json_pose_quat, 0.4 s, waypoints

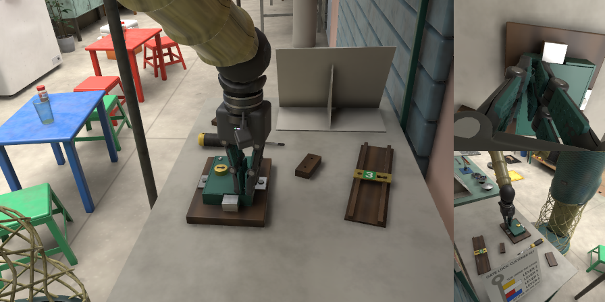R 699 -120 862, -2 0 -100, -91 42 2, 8. Camera 638 -699 1276, 4 85 -52, 99 -10 -8
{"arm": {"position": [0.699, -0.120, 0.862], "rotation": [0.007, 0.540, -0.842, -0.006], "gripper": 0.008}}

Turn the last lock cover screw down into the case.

{"arm": {"position": [0.705, -0.125, 0.862], "rotation": [0.006, 0.129, -0.992, 0.001], "gripper": 0.000}}
